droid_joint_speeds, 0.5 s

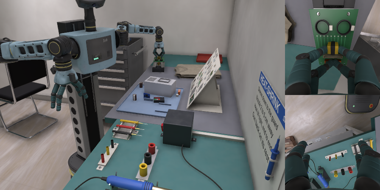R joints 13 100 -1 111 -76 97 111, 378 -424 220, 0 0 -100, 0 100 0, 112, tips 19 -66 131, 19 66 131, -19 66 131, -19 -66 131. L joints 83 136 -92 90 88 -80 -15, 71 713 110, -6 13 -99, -87 -50 -2, 17, tips 19 17 129, 19 -16 131, -19 -3 129, -19 7 129. Torso joints 655. Base. Camera 1098 -873 602, -55 72 -42, 80 60 -2

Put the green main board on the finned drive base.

[0.00, 0.00, 0.00, 0.00, 0.00, 0.00, 0.00, 0.00, 0.000, 0.000, 0.000, 0.000, 0.000, 0.000, 0.000, 0.000, 0.000, 0.000, 0.000, 0.000, 0.02, 0.00, -0.07, 0.00, -0.01, 0.06, 0.00, 0.98, 0.000, 0.000, 0.000, 0.000, 0.000, 0.000, 0.000, 0.000, 0.000, 0.000, 0.000, 0.000, 0.000, 0.000, 0.000, 0.000]
